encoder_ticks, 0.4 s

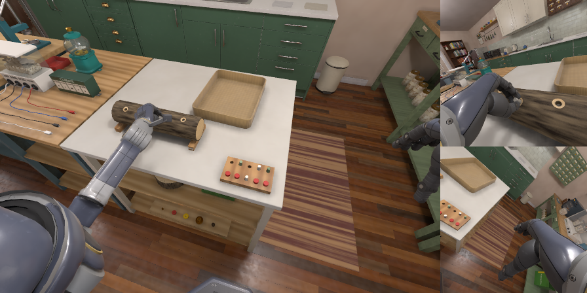R joints 72 90 -52 122 82 -98 46, 402 -258 364, 0 0 -100, 100 0 0, 96, tips 15 -12 123, 21 106 124, 4 106 125, -13 107 122, -28 104 102. L joints 70 39 -73 81 -6 -33 71, 630 425 123, 60 -2 -80, -64 -61 -47, 1, tips 14 -38 124, 24 -55 126, 5 -53 125, -10 -43 56, -22 -42 50. Torso joints 633. Camera 107 21 670, 62 18 -76, 27 -96 0
2864,3072,1460,3434,2982,933,2569,96,15,-12,123,21,106,124,4,106,125,-13,107,122,-28,104,102,2843,2496,1214,2968,1984,1667,2852,1,14,-38,124,24,-55,126,5,-53,125,-10,-43,56,-22,-42,50,633

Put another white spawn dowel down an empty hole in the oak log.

2864,3073,1460,3434,2983,933,2569,96,15,-12,123,21,106,124,4,106,125,-13,107,122,-28,104,102,2831,2493,1221,2952,1975,1677,2858,0,16,-51,119,21,-43,122,6,-49,122,-11,-43,56,-22,-42,50,633
